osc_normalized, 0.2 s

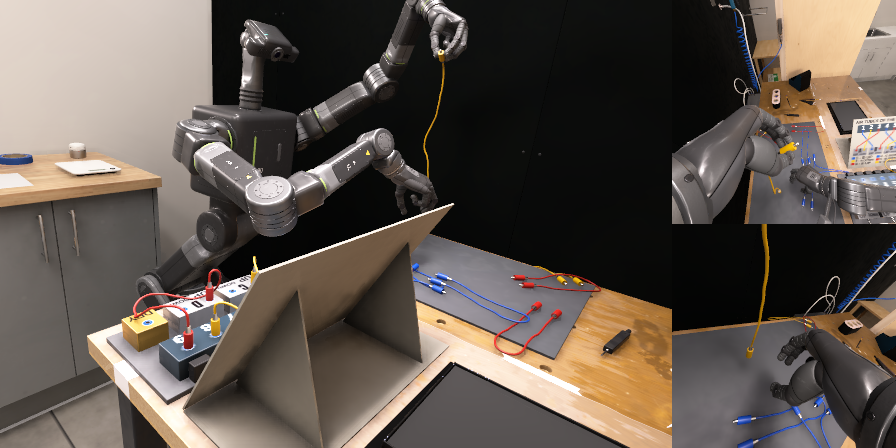R 523 68 1006, 0 29 -96, 87 47 15, 36, tips 15 22 124, 23 72 125, 6 72 125, -10 40 66, -21 39 60. L 527 103 1397, 2 -53 -85, -100 -3 0, 9, tips 15 -34 124, 23 -57 125, 6 -58 125, -10 -43 56, -22 -42 51. Base. Camera 812 -955 1292, -43 85 -32, 88 47 8

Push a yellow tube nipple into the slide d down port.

[0.053, 0.071, -0.023, 0.004, 0.162, -0.150, 0.25, 0.000, 0.000, 0.000, 0.000, 0.000, 0.000, 0.000, 0.000, 0.000, 0.000, 0.000, 0.000, 0.000, 0.000, 0.000, 0.028, 0.003, -0.001, 0.002, -0.006, 0.109, 1.00, 0.000, 0.000, 0.000, 0.000, 0.000, 0.000, 0.000, 0.000, 0.000, 0.000, 0.000, 0.000, 0.000, 0.000, 0.000, 0.000, 0.000, 0.000]
